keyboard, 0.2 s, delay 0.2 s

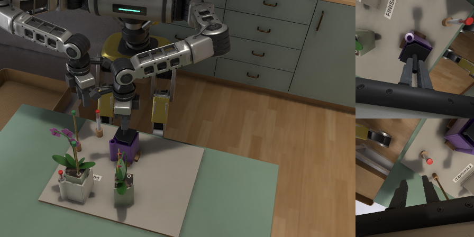R -245 961 1047, 0 100 0, 55 0 -84, 32. L -102 963 946, 0 100 1, 2 -1 100, 11. Base. Camera 1120, 5 70 71, 100 -7 0

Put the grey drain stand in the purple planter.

L> f16 x11
